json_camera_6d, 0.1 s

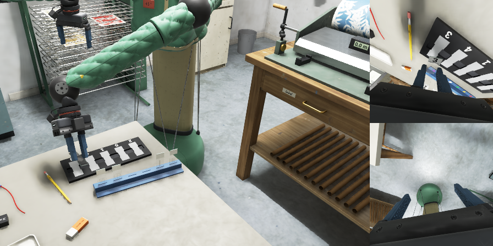R -442 -326 1310, -3 83 56, -96 -19 22, 110. L -326 101 997, 21 98 3, 66 -17 73, 25. Camera 717, 4 -83 -56
{"right": {"position": [-0.442, -0.326, 1.310], "rotation": [-0.286, 0.528, -0.800, -0.958, -0.188, 0.219], "gripper": 0.110}, "left": {"position": [-0.326, 0.101, 0.997], "rotation": [-0.720, 0.131, 0.682, 0.661, -0.169, 0.731], "gripper": 0.025}}

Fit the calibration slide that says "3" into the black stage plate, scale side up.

{"right": {"position": [-0.442, -0.326, 1.310], "rotation": [-0.286, 0.527, -0.800, -0.958, -0.189, 0.218], "gripper": 0.110}, "left": {"position": [-0.336, 0.104, 1.001], "rotation": [-0.602, 0.109, 0.791, 0.763, -0.214, 0.610], "gripper": 0.020}}
